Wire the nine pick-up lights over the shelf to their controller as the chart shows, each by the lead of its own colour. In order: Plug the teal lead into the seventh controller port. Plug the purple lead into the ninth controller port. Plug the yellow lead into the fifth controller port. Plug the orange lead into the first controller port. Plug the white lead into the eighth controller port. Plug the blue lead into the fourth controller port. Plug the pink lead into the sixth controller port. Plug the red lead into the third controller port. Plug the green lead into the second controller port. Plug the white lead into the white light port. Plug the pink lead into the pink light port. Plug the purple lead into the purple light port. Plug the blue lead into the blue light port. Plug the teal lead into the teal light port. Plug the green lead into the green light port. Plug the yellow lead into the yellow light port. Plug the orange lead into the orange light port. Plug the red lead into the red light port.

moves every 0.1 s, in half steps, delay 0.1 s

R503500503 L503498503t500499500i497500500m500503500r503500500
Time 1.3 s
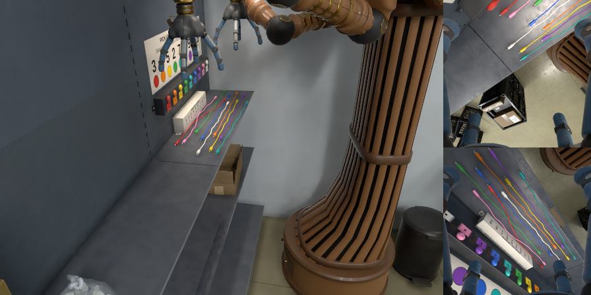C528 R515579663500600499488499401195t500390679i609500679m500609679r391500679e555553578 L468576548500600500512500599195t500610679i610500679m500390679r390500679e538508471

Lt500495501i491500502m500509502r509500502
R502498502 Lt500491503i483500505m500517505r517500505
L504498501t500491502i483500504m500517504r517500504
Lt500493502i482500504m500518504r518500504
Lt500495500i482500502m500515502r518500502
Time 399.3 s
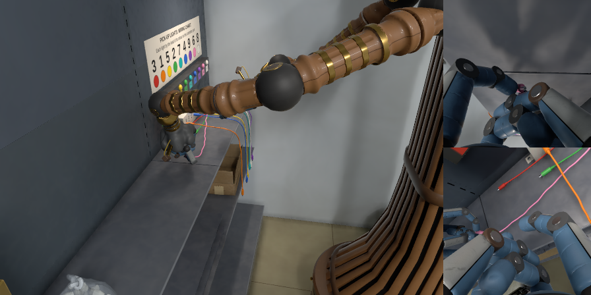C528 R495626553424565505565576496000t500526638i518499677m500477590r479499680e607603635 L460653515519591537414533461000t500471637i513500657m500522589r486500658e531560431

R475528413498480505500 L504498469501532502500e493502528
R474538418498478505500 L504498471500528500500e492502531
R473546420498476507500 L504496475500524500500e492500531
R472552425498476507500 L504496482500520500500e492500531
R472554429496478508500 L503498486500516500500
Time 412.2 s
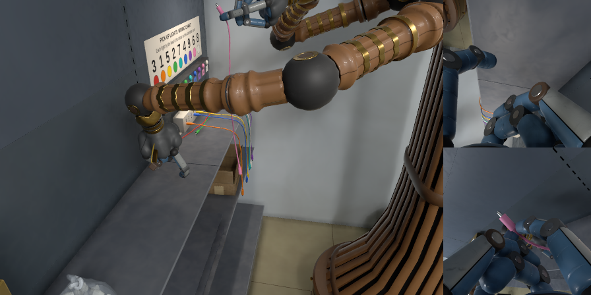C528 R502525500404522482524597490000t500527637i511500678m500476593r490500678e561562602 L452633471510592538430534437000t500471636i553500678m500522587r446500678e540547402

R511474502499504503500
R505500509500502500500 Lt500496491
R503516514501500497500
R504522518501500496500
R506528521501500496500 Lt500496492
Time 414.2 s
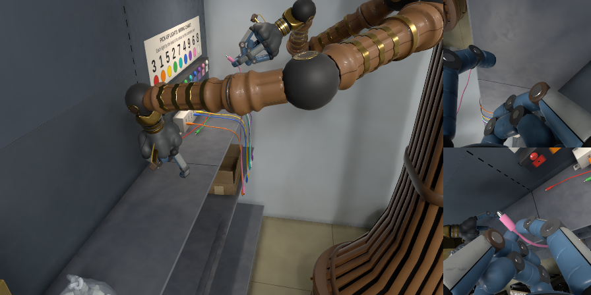C528 R509574544418556489557582494000t500528637i511500678m500476592r490500678e592590634 L452633472510592538430533437000t500471636i554500678m500522587r446500678e540547402

R519552582503508480500
R520550584502508482500 Lt500496491
R522546588502508482500
R522544590501508480500
R520544591503510480500e551512528 Lt500496492
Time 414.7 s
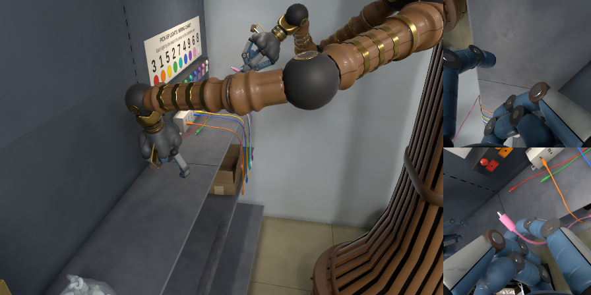C528 R515589568428569496569571490000t500528637i511500678m500476592r490500678e609597644 L452633472510592538430533437000t500471636i554500678m500522587r446500678e540547402

R520542589504510482500
R517542587502510482500 Lt500496491
R513544589502510482500
R508546586502508482500
R502548582503508484500 Lt500496492
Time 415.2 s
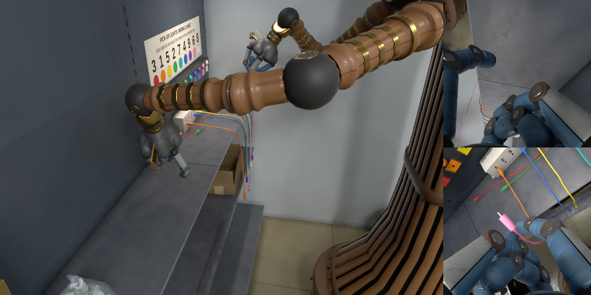C528 R520602592441580503579559485000t500527637i511500678m500476593r490500678e625600651 L452633472510592538430533437000t500471636i554500678m500522587r446500678e540547402

R494550577501508485500
R489550570502508487500e515502505 Lt500496491
R482552566502508489500
R475556560503506490500
R469556554501504491500 Lt500496492
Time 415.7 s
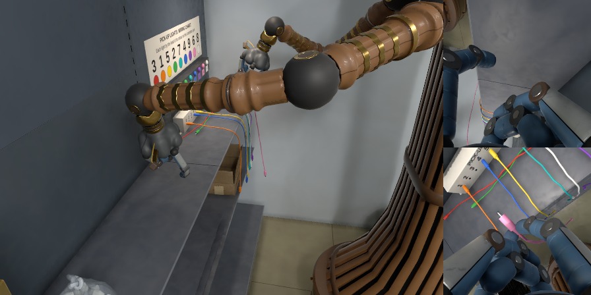C528 R516617613452588507585548480000t500527637i511500678m500476592r490500678e632600655 L452633472510592538430533437000t500471636i554500678m500522587r446500678e540547402

R461556550502504493500
R453556545502504495500 Lt500496491
R446556539501504497500
R441552532501502497500
R441550526 Lt500496492
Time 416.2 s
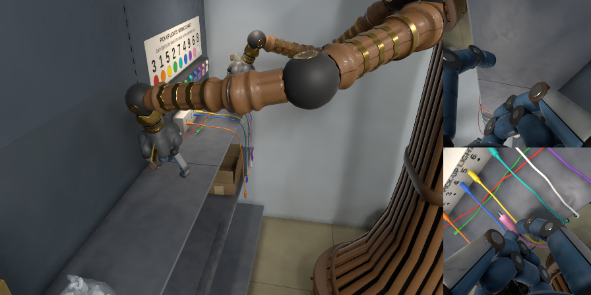C528 R503634626459591509588542477000t500528637i511500678m500476592r490500678e628599654 L452633472510592538430533437000t500471636i554500678m500522587r446500678e540547402

R444544521501502502500
R447538517501502502500 Lt500496491
R449532512
R454528508
R460524508 Lt500496492
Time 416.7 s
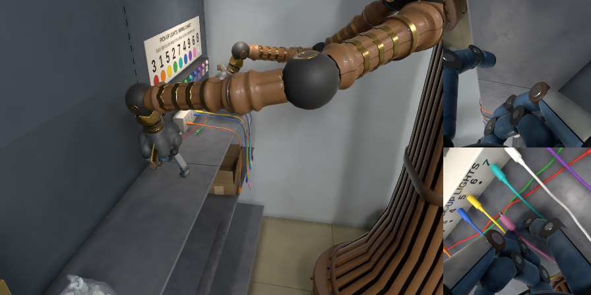C528 R488646631460591509588541476000t500528637i511500678m500476593r490500678e618596651 L452633472510592538430533437000t500471636i554500678m500522587r446500678e540547402

R464520507
R470514505 Lt500496491
R476508504
R482506504
R488504502 Lt500496492
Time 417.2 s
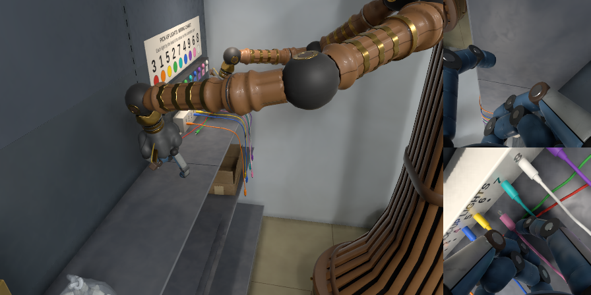C528 R478651633460591510588541476000t500527637i511500678m500476593r490500678e609593648 L452633472510592538430533437000t500471636i554500678m500522587r446500678e540547402

R494500502
Lt500496491
hold
hold
Lt500496492
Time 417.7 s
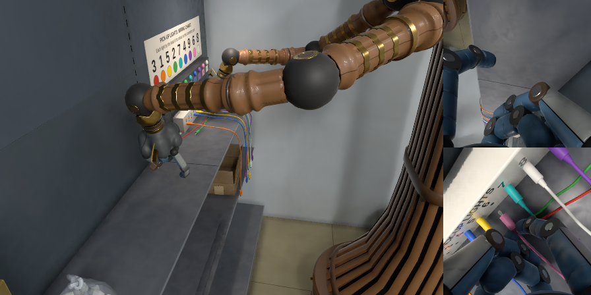C528 R477651634459591510588542476000t500528637i511500678m500476592r490500678e609593648 L452633472510592538430533437000t500471636i554500678m500522587r446500678e540547402

hold
Lt500496491
hold
hold
Lt500496492
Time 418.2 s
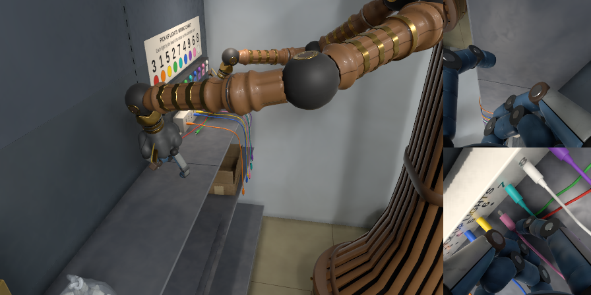C528 R477651634459591510588542476000t500528637i511500678m500476592r490500678e609593648 L452633472510592538430533437000t500471636i554500678m500522587r446500678e540547402

hold
Lt500496491
hold
hold
Lt500496492
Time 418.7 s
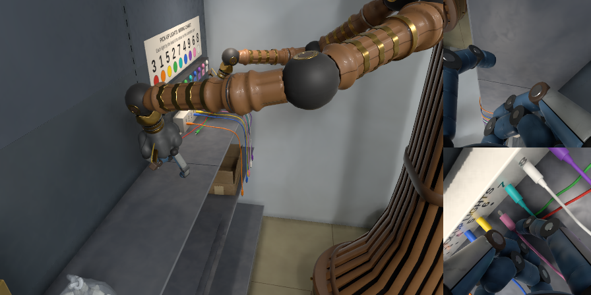C528 R477651634459591510588542476000t500527637i511500678m500476593r490500678e609593648 L452633472510592538430533437000t500471636i554500678m500522587r446500678e540547402

hold
Lt500496491
hold
hold
Lt500496492
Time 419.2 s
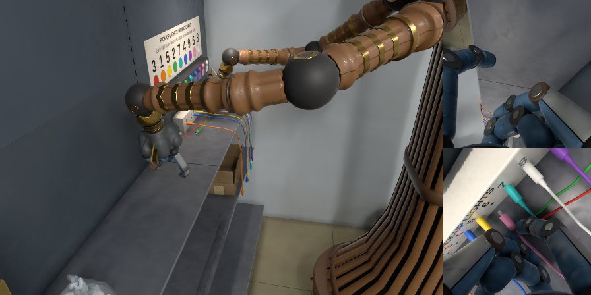C528 R477651634459591510588542476000t500527637i511500678m500476593r490500678e609593648 L452633472510592538430533437000t500471636i554500678m500522587r446500678e540547402

hold
Lt500496491
hold
hold
Lt500496492
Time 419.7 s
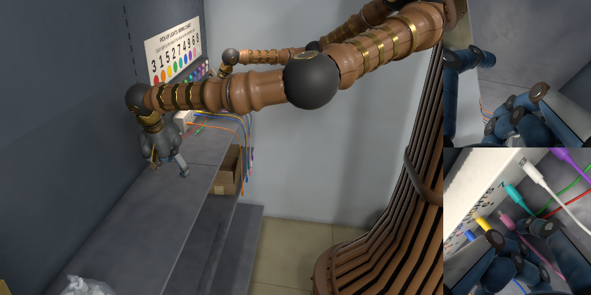C528 R477651634459591510588542476000t500528637i511500678m500476592r490500678e609593648 L452633472510592538430533437000t500471636i554500678m500522587r446500678e540547402

hold
Lt500496491
hold
hold
Lt500496492
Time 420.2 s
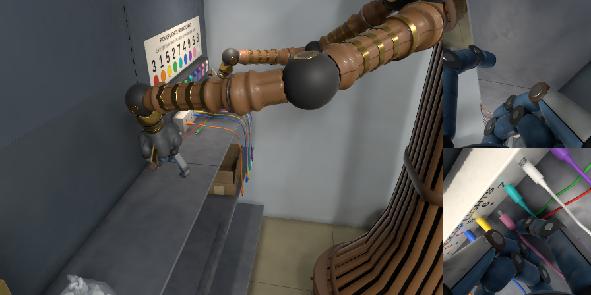C528 R477651634459591510588542476000t500528637i511500678m500476593r490500678e609593648 L452633472510592538430533437000t500471636i554500678m500522587r446500678e540547402

hold
Lt500496491
hold
hold
Lt500496492
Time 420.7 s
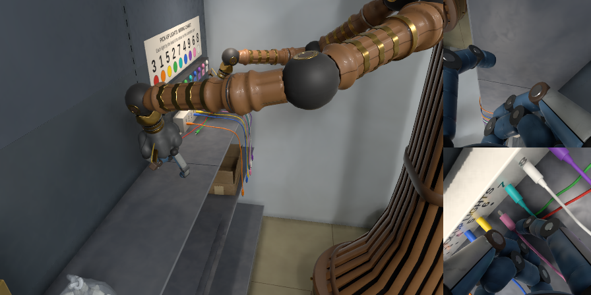C528 R477651634459591510588542476000t500527637i511500678m500476593r490500678e609593648 L452633472510592538430533437000t500471636i554500678m500522587r446500678e540547402

hold
Lt500496491
hold
hold
Lt500496492
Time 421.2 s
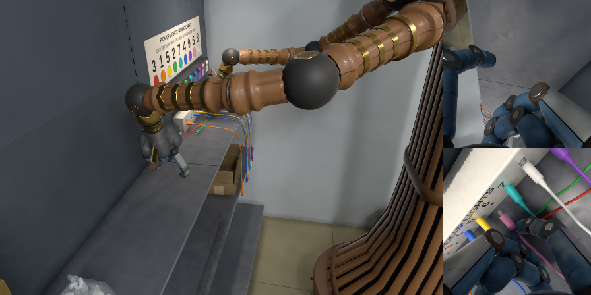C528 R477651634459591510588542476000t500528637i511500678m500476592r490500678e609593648 L452633472510592538430533437000t500471636i554500678m500522587r446500678e540547402

hold
Lt500496491
hold
hold
Lt500496492
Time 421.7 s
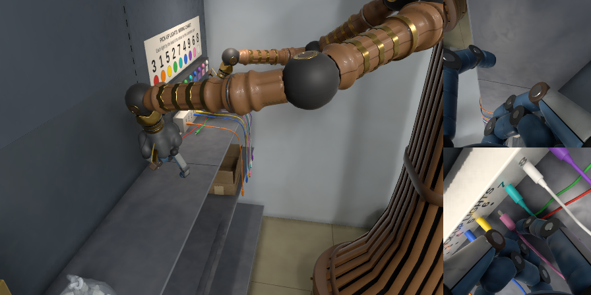C528 R477651634459591510588542476000t500528637i511500678m500476593r490500678e609593648 L452633472510592538430533437000t500471636i554500678m500522587r446500678e540547402

hold
Lt500496491
hold
hold
Lt500496492
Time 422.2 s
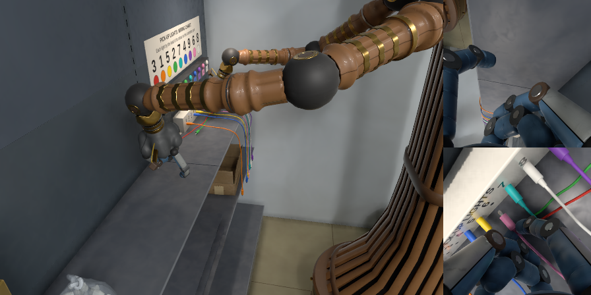C528 R477651634459591510588542476000t500527637i511500678m500476593r490500678e609593648 L452633472510592538430533437000t500471636i554500678m500522587r446500678e540547402

hold
Lt500496491
hold
hold
Lt500496492
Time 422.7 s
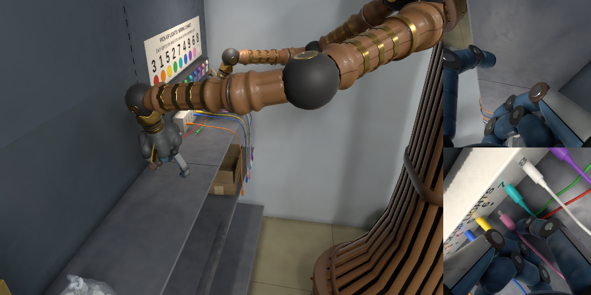C528 R477651634459591510588542476000t500527637i511500678m500476593r490500678e609593648 L452633472510592538430533437000t500471636i554500678m500522587r446500678e540547402

hold
Lt500496491
hold
hold
Lt500496492
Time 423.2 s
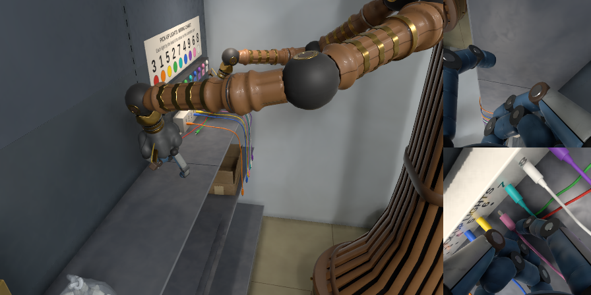C528 R477651634459591510588542476000t500528637i511500678m500476592r490500678e609593648 L452633472510592538430533437000t500471636i554500678m500522587r446500678e540547402

hold
Lt500496491
hold
hold
Lt500496492
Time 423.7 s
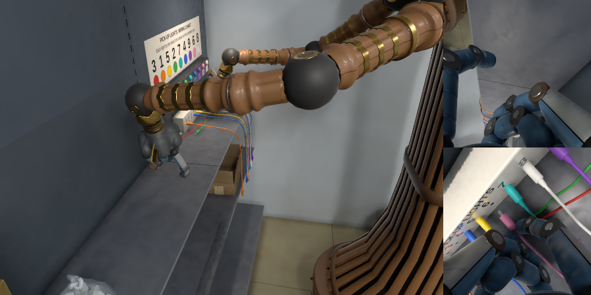C528 R477651634459591510588542476000t500527637i511500678m500476593r490500678e609593648 L452633472510592538430533437000t500471636i554500678m500522587r446500678e540547402

hold
Lt500496491
hold
hold
Lt500496492
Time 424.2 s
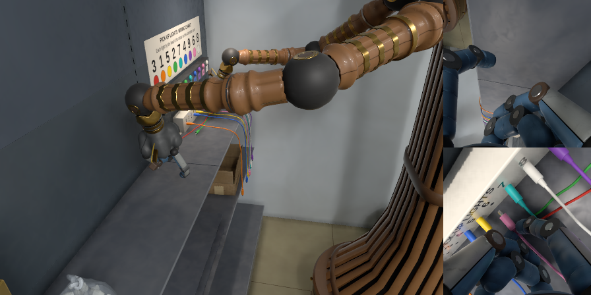C528 R477651634459591510588542476000t500527637i511500678m500476593r490500678e609593648 L452633472510592538430533437000t500471636i554500678m500522586r446500678e540547402

hold
Lt500496491
hold
hold
Lt500496492
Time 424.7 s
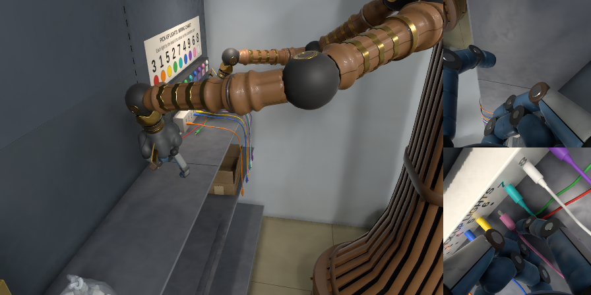C528 R477651634459591510588542476000t500528637i511500678m500476592r490500678e609593648 L452633472510592538430533437000t500471636i554500678m500522586r446500678e540547402

hold
Lt500496491
hold
hold
Lt500496492
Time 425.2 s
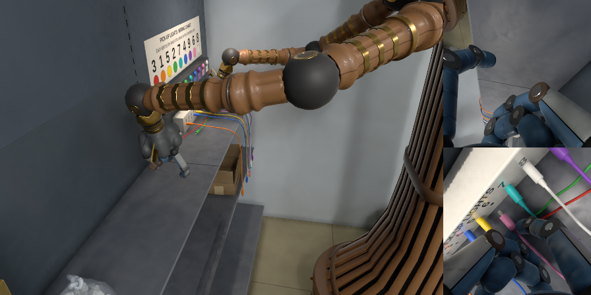C528 R477651634459591510588542476000t500528637i511500678m500476593r490500678e609593648 L452633472510592538430533437000t500471636i554500678m500522586r446500678e540547402

hold
Lt500496491
hold
hold
Lt500496492
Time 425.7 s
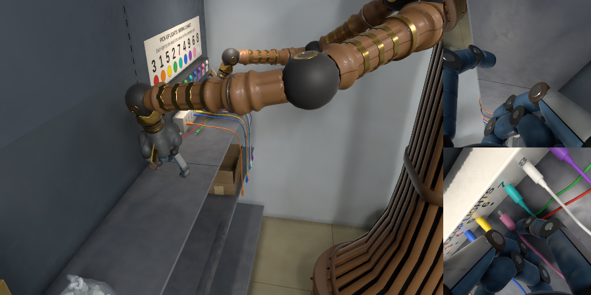C528 R477651634459591510588542476000t500527637i511500678m500476593r490500678e609593648 L452633472510592538430533437000t500471636i554500678m500522586r446500678e540547402

hold
Lt500496491
hold
hold
Lt500496492
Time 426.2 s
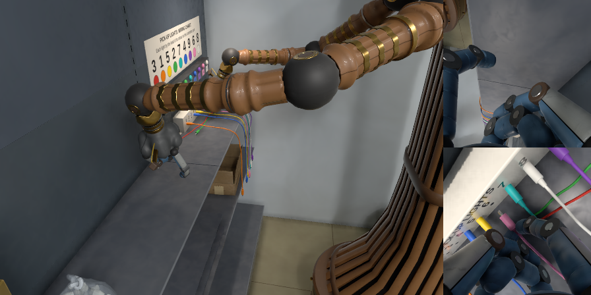C528 R477651634459591510588542476000t500527637i511500678m500476593r490500678e609593648 L452633472510592538430533437000t500471636i554500678m500522586r446500678e540547402

hold
Lt500496491
hold
hold
Lt500496492
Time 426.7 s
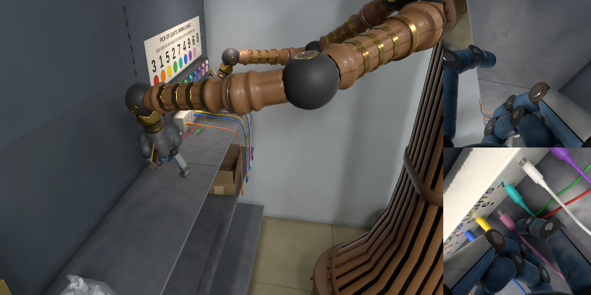C528 R477651634459591510588542476000t500528637i511500678m500476592r490500678e609593648 L452633472510592538430533437000t500471636i554500678m500522586r446500678e540547402

hold
Lt500496491
hold
hold
Lt500496492
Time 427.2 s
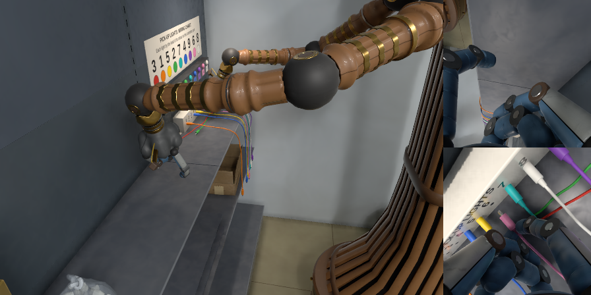C528 R477651634459591510588542476000t500527637i511500678m500476593r490500678e609593648 L452633472510592538430533437000t500471636i554500678m500522586r446500678e540547402

hold
Lt500496491
hold
hold
Lt500496492
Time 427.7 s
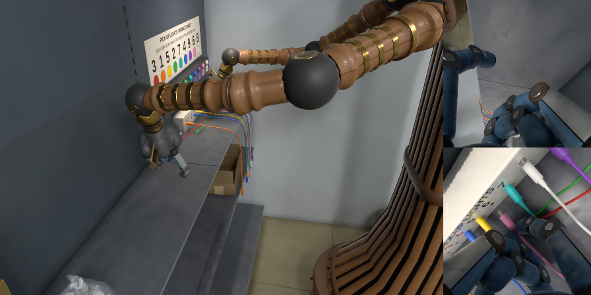C528 R477651634459591510588542476000t500527637i511500678m500476593r490500678e609593648 L452633472510592538430533437000t500471636i554500678m500522586r446500678e540547402

hold
Lt500496491
hold
hold
Lt500496492
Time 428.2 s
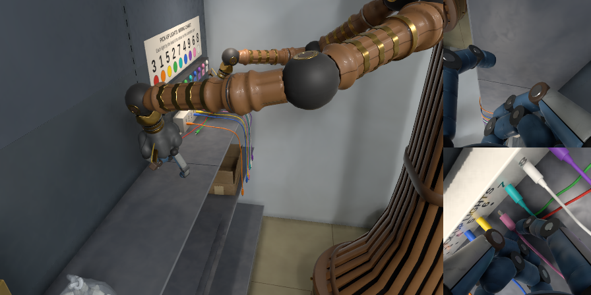C528 R477651634459591510588542476000t500528637i511500678m500476592r490500678e609593648 L452633472510592538430533437000t500471636i554500678m500522586r446500678e540547402

hold
Lt500496491
hold
hold
Lt500496492
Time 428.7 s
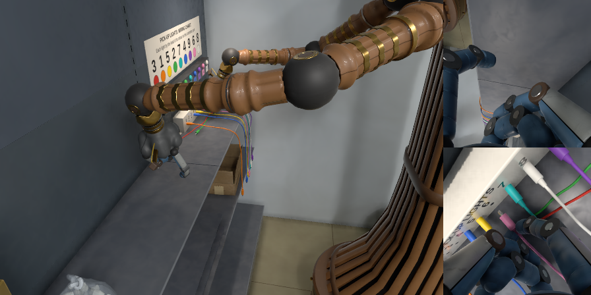C528 R477651634459591510588542476000t500528637i511500678m500476593r490500678e609593648 L452633472510592538430533437000t500471636i554500678m500522586r446500678e540547402

hold
Lt500496491
hold
hold
Lt500496492
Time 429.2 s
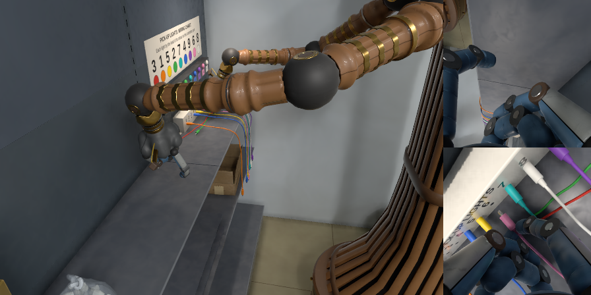C528 R477651634459591510588542476000t500527637i511500678m500476593r490500678e609593648 L452633472510592538430533437000t500471636i554500678m500522586r446500678e540547402

hold
Lt500496491
hold
hold
Lt500496492
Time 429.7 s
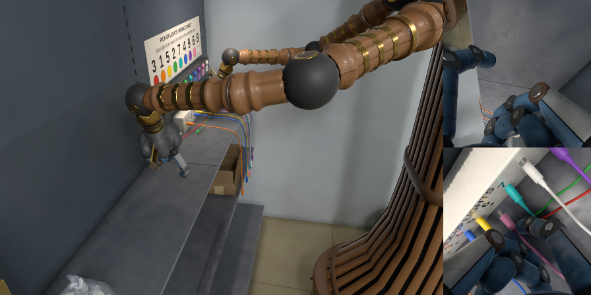C528 R477651634459591510588542476000t500527637i511500678m500476593r490500678e609593648 L452633472510592538430533437000t500471636i554500678m500522586r446500678e540547402

hold
Lt500496491
hold
hold
Lt500496492
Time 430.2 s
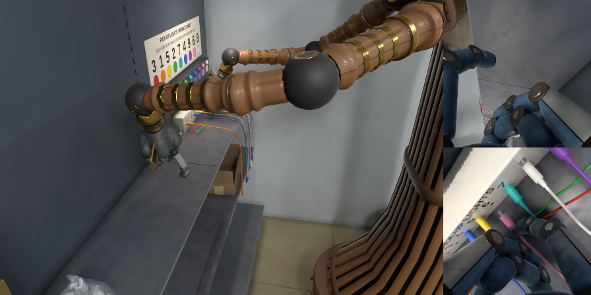C528 R477651634459591510588542476000t500528637i511500678m500476593r490500678e609593648 L452633472510592538430533437000t500471636i554500678m500522586r446500678e540547402

hold
Lt500496491
hold
hold
Lt500496492
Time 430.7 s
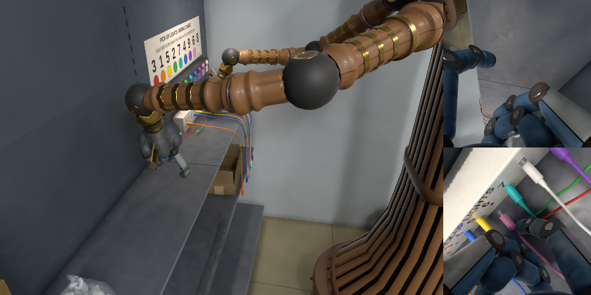C528 R477651634459591510588542476000t500527637i511500678m500476593r490500678e609593648 L452633472510592538430533437000t500471636i554500678m500522586r446500678e540547402

hold
Lt500496491
hold
hold
R498498501 Lt500496492
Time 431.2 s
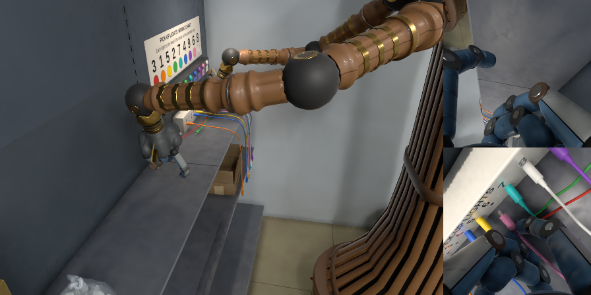C528 R477651634459591510588542476000t500527637i511500678m500476593r490500678e609593648 L452633472510592538430533437000t500471636i554500678m500522586r446500678e540547402

R494500502500498500500
R494500502502498499500 Lt500496491
R494500502
R496498501501498502500
R497498503 Lt500496492
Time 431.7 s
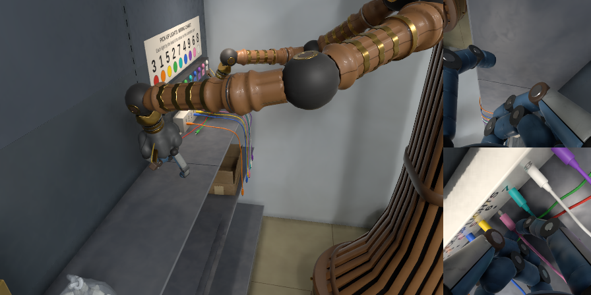C528 R475652634459591510588542478000t500528637i511500678m500476592r490500678e607592647 L452633472510592538430533437000t500471636i554500678m500522586r446500678e540547402

R497498503
R496498501500500500500 Lt500496491
R498500501
R498500501
R497498503 Lt500496492
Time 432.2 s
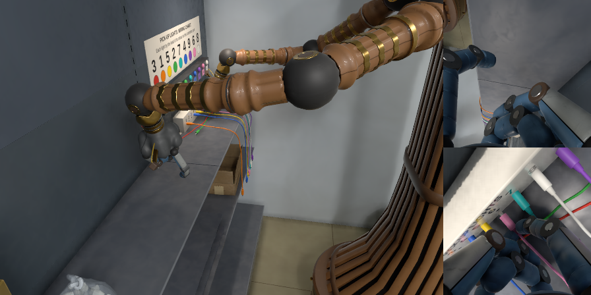C528 R473652634459591510588542478000t500527637i511500678m500476593r490500678e606591647 L452633472510592538430533437000t500471636i554500678m500522586r446500678e540547402

R495496504
R494496502 Lt500496491
R494496502
hold
Lt500496492
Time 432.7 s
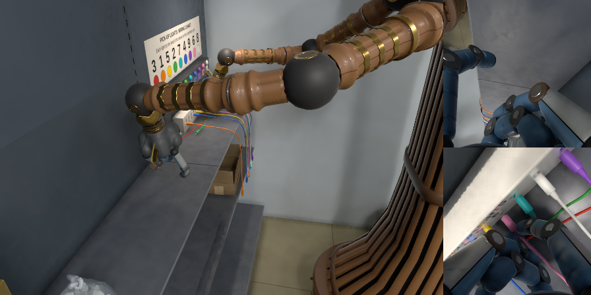C528 R472651635459591510588542478000t500527637i511502678m500476593r490502678e604590647 L453633472510592538430533437000t500471636i554500678m500522586r446500678e540547402

hold
Lt500496491
hold
hold
Lt500496492
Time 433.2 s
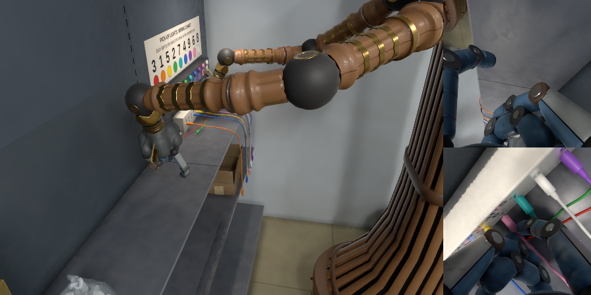C528 R472651635459591510588542478000t500527637i511502678m500476593r490502678e604590647 L453633472510592538430533437000t500471636i554500678m500522586r446500678e540547402

hold
Lt500496491
hold
hold
Lt500496492
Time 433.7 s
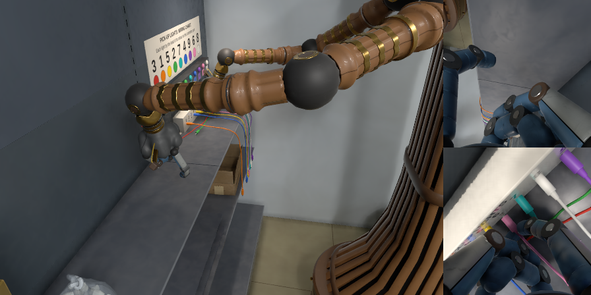C528 R472652635459591510588542478000t500528637i511502678m500476593r490502678e604590647 L453633472510592538430533437000t500471636i554500678m500522586r446500678e540547402

hold
Lt500496491
hold
hold
Lt500496492
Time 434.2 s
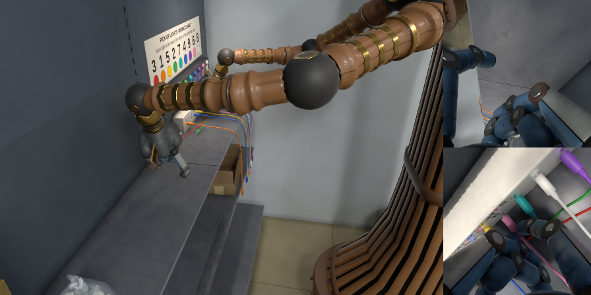C528 R472652635459591510588542478000t500527637i511502678m500476593r490502678e604590647 L452633472510592538430533437000t500471636i554500678m500522586r446500678e540547402

hold
Lt500496491
hold
hold
Lt500496492
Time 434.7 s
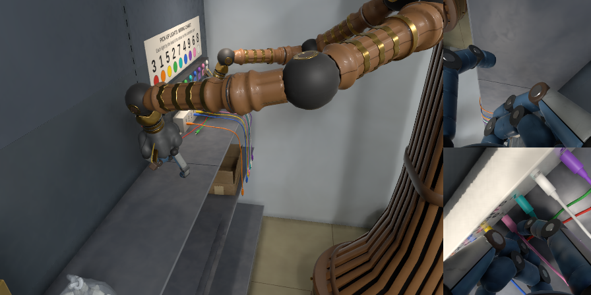C528 R472652635459591510588542478000t500527637i511502678m500476593r490502678e604590647 L452633472510592538430533437000t500471636i554500678m500522586r446500678e540547402

hold
Lt500496491
hold
hold
Lt500496492
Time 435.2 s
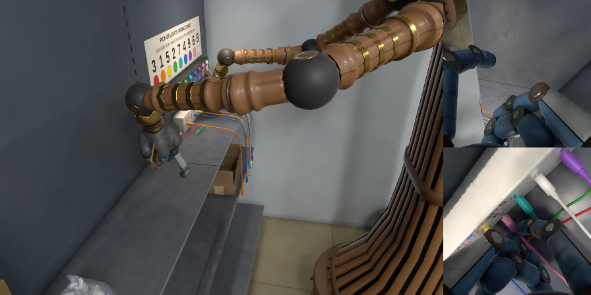C528 R472652635459591510588542478000t500528637i511502678m500476592r490502678e604590647 L453633472510592538430533437000t500471636i554500678m500522586r446500678e540547402

hold
Lt500496491
R499498503
R495496504
R491494505 Lt500496492
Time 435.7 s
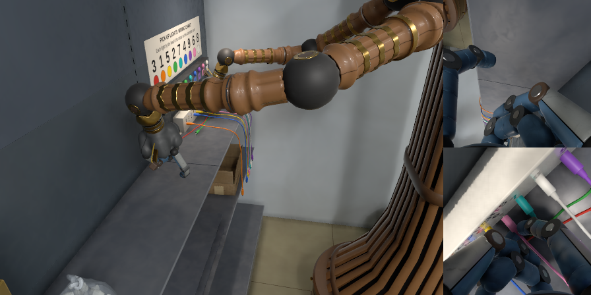C528 R471651635459591510588542478000t500527637i511503678m500476593r490503678e604590647 L453633472510592538430533437000t500471636i554500678m500522586r446500678e540547402

R488496507
R487498505 Lt500496491
R486498503
R485498501
R491498503 Lt500496492
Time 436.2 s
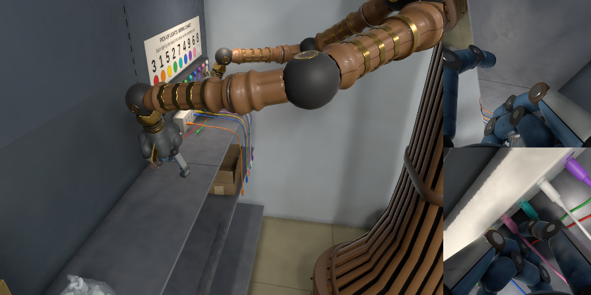C528 R469651635460591510588541478000t500527637i510507678m500476593r490507678e601588646 L453633472510592538430533437000t500471636i554500678m500522586r446500678e540547402

R498498505r511490493
R505498502t500507487r515489491 Lt500496491
R511500500t500507486
R513502500t500507485i486496492r516493491
R512502498i487498493 Lt500496492
